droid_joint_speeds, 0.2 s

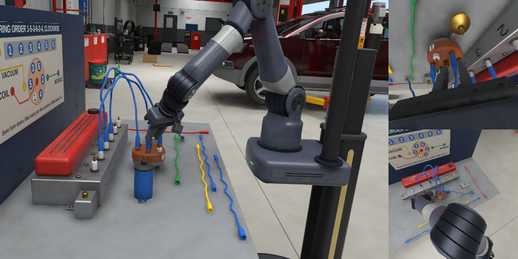R joints -31 38 93 -46 53 110, 516 126 952, 37 -44 -82, 76 65 -1, 23. Torso joints 518. Base. Camera 456 1227 1293, -6 -96 -27, -100 5 6

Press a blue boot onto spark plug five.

[-0.03, -0.49, 0.18, 0.38, -0.05, -0.70, 0.79, 0.000, 0.000, 0.000, 0.00]
